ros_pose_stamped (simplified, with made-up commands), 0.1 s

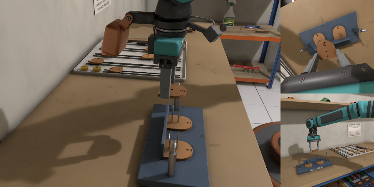R 623 434 944, 0 -1 -100, 8 100 -1, 56. Camera 589 957 1213, 16 -86 -48, -98 -18 1
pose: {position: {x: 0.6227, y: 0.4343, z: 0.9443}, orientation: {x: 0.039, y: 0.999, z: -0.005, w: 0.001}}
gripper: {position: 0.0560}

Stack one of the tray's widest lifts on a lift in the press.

pose: {position: {x: 0.6024, y: 0.4985, z: 0.9196}, orientation: {x: -0.009, y: 1.000, z: -0.002, w: -0.002}}
gripper: {position: 0.0482}
